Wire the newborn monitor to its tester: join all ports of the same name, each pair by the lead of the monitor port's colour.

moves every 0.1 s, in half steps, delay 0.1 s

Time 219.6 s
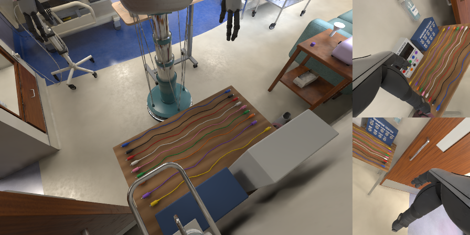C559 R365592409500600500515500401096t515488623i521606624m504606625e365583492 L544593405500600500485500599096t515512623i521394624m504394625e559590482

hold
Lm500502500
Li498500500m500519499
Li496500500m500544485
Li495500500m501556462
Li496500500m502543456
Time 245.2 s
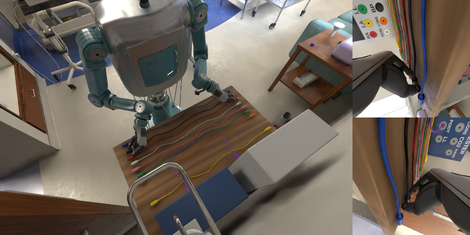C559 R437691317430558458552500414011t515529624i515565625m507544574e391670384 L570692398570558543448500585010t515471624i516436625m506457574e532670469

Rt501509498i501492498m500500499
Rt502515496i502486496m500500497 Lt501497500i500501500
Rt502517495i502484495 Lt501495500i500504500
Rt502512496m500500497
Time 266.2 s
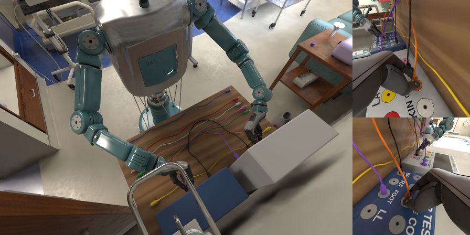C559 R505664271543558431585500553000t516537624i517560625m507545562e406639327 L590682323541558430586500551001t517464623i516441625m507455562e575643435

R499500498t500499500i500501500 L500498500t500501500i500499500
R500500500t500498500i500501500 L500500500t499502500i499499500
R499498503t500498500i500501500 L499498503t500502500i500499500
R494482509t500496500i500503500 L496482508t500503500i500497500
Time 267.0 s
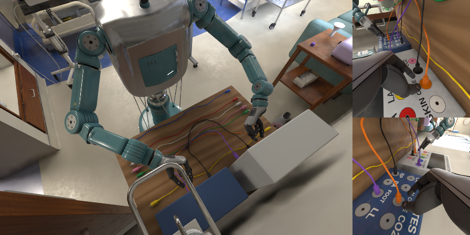C559 R502656275541557429587499550010t516531624i516565626m507544563e401638327 L588672326543557430586500552009t517469624i516435626m507455563e578641440

R469478497514528495500m500499507 L496410519502488506500m500502505
R471490486515532494500m500499504 L505428518502480511500t499501500m499500505
R471494483517534493500m500499503 L514452517503474515500m499499505
R471496483518534495500m499500502 L517472515502470518500
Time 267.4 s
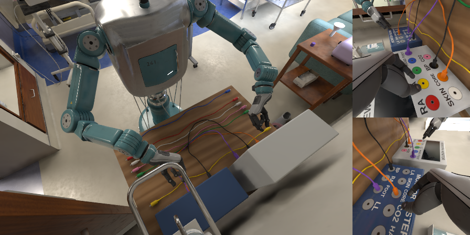C559 R496652275531563428594493534010t515529625i515565626m507543571e397638328 L588657330546560434581502559009t516471625i515435626m507457570e583634445

R471496483517534496500 L521480513502468518500m500500502
R473496482515534494500m500501501 L521486513502468518500m500500501e501498502
R473498482515534494500m500501502 L520490511502468518500
R472498480515534497500 L521492510504468517500
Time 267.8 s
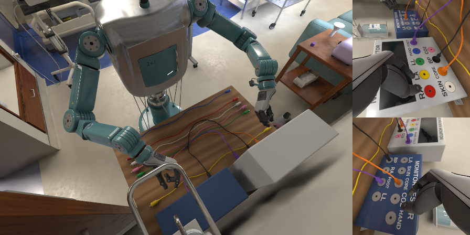C559 R490651271516571431599486509010t515529625i515565626m506543573e397640330 L592652334551567447565510575010t515471624i515435626m506457574e583634446

R474498479515534497500 L521494510504468517500
R474500479515534494500 L521494510504466517500
R474500479515534494500 L521496510504466517500
R472500480517534496500 L523498509504468517500
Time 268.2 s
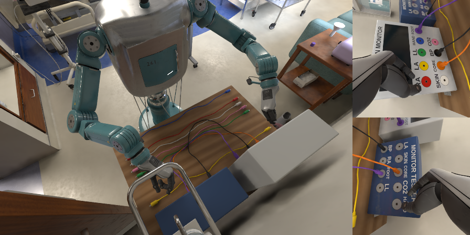C559 R482651267500579438596483479010t515529625i515565626m506543574e399642330 L598651337554576464540515590011t515471624i515435626m506457574e583635445

R474500479517532496500 L524498510503468515500
R474502479517532493500 L523500509501468516500
R474504479517532493500 L523500509502468518500
R474508479520532494500 L524502510504468517500
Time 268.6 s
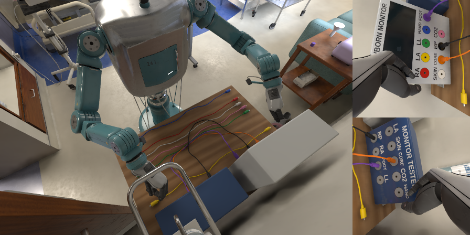C559 R477652263491585449589483457010t515529625i515565626m506543574e402642330 L602651339552582476519516597011t515471624i515435626m506457574e582636442

R475508481520530491500 L523504509504470517500
R475510481520528491500 L523506509502470518500
R478514481522526490500 L523506509504470519500
R480518482524526486500 L523510509504470519500
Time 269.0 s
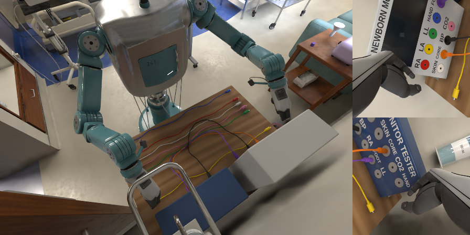C559 R471654259487593467574487434010t515529625i515565626m506543574e405641329 L607652342543590490492515599011t515471624i515435626m506457574e581636438

R480524485525524483500 L523512509504470519500
R483528485524520481500 L520516508502470521500
R485532489525514480500 L520520508500472522500
R490538492526510477500 L519532506500474524500
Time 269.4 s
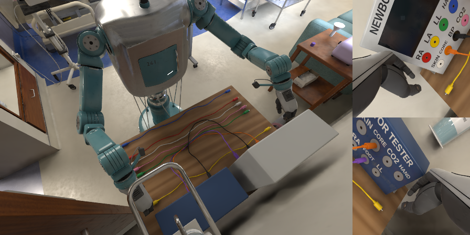C559 R467660257496599486561492421010t515529625i515565626m506543574e407642329 L611656344530596500468509594011t515471624i515435626m506457574e580636434

R494542495526508475500 L516542506496478527500
R495548496525506473500 L512556504494482531500
R497550495525506473500 L508568502493486532500
R498552497522506475500 L506572501492490527500
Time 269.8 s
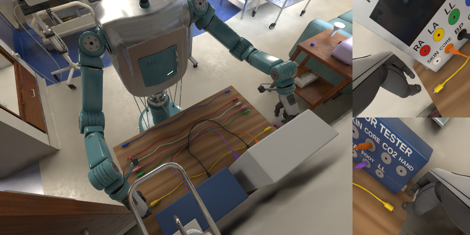C559 R466669256514599505556496417010t515529625i515565626m506543574e407643330 L614666345509600501453503588011t515471624i515435626m506457574e578638432

R498548497518504480500 L504570502493492522500
R497544499513502487500 L501556502495496513500
R499538498507502493500 L501540502497498507500
R500524500 L501522502
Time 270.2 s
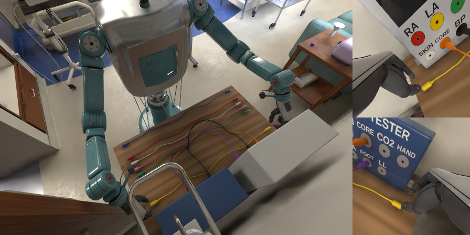C559 R466679256527595517553500415010t515529625i515565626m506543574e409645332 L614679345495600496449500586011t515471624i515435626m506457574e575642433

L500508500
hold
R499498498500500500500
hold
hold
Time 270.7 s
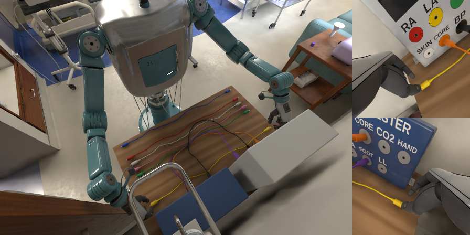C559 R466681256528595517553500415010t515529625i515565626m506543574e409646332 L614681345494600496448500586011t515471624i515435626m506457574e574643433

R502514503 L496514498500498500500
R506530508500502500500 L492530498499498503500
R507540507 L491540497
R506540505 L493540497498498501500
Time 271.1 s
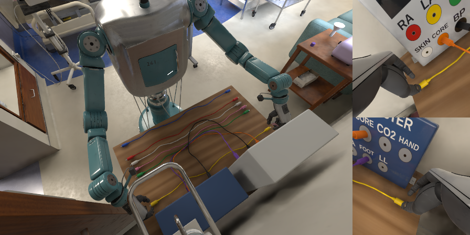C559 R467684257528595517552500415010t515529625i515565626m506543574e409647333 L613684345493600496448500585011t515471624i515435626m506457574e574644433

R505532504 L494534499498498501500
R502520503 L497522499
R500510500 L500508500
L500504500
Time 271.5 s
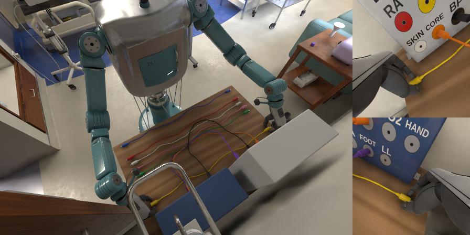C559 R468690258528595517552500415010t515529625i515565626m506543574e410649334 L612690345492600495447500585011t515471624i515435626m506457574e572646432

hold
hold
Rt499504500i500497500 Lt499497500i500504500
Rt499506500i500495500 Lt500495500i501506500
Ri500494500
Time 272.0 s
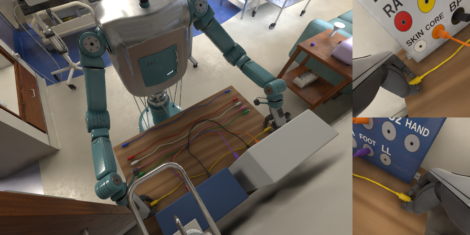C559 R468690258528595517552500415009t516529625i516564626m506543574e411648334 L612691344493600495447500585009t515470624i515436626m506457574e572646432

R500504500t499508499i500494500 Lt500495500i501507500
Rt499508499i500494500 Lt500498500i501507500
Rt500505499i501497499 Lt500497499i500505498
Rt500508497i501492497m500500498 Lt501493497i501509496m500500498
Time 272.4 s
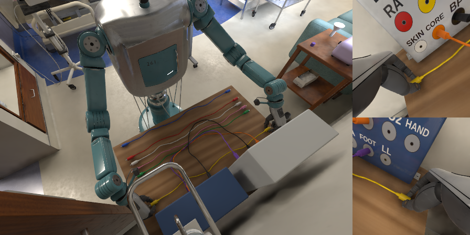C559 R468690258528595517552500415003t516534625i515560627m506543574e410648334 L612690344493600495447501585004t515467625i516441627m506456574e572646432

Rt500512496i502488495m500500497 Lt501488496i502512495m500500497
Rt500514495i502487495 Li502511496
Rm500500497 Lt501488496m500500497
Rm500500497 L500502500m500500497
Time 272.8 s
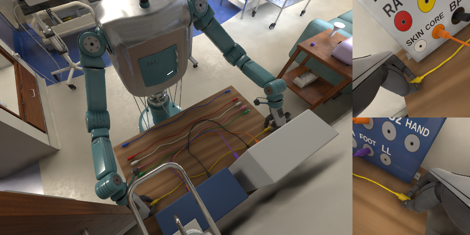C559 R468690258528595517552500415002t516534625i516558625m506544572e410648334 L612691345493600495447500585003t515467624i516442625m506456571e572646432

Rm500500497 Lm500500497
R499502503 L497502502
R492500517i502488496m500500497 L489500515m500500497
R482498537 L477498533
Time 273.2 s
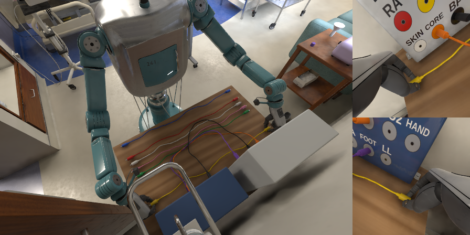C559 R468690258528595517552500415002t515534625i516558625m506544569e410649334 L612691345493600495447500585002t515466624i516442625m506456569e572646433

R470498559 L461496553
R465498573t501513496m500500497 L452496564t501489497m500500497
R465500570t502512497i502488496 L454498563
R471502561502500499500t502513496i502487496m500500497 L460502554
